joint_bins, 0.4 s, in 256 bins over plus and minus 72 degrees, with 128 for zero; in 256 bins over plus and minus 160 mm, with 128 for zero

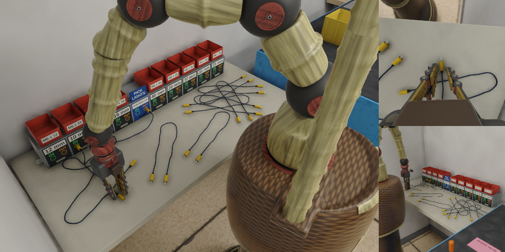R joints -27 36 42 82 2 22 -148, 512 249 29, -3 0 -100, 12 99 0, 26. Torso joints 422. Base. Camera -44 602 883, 43 -60 -68, -82 -57 -2

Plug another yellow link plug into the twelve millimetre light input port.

128 130 128 127 129 127 127 0 128 128 128 128
